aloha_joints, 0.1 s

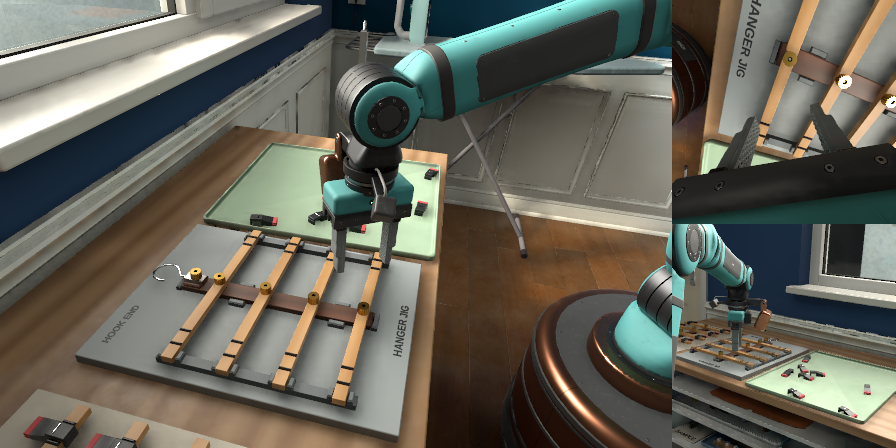R joints -20 14 93 0 73 84, 742 255 80, 0 0 -100, 89 45 0, 62. Base. Camera 738 764 467, 7 -83 -55, -99 -12 4
[-0.357, 0.244, 1.626, 0.004, 1.271, 1.459, 0.56, 0.000, 0.000, 0.000]

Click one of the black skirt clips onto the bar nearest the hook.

[-0.268, 0.226, 1.650, 0.004, 1.267, 1.562, 0.56, 0.000, 0.000, 0.000]
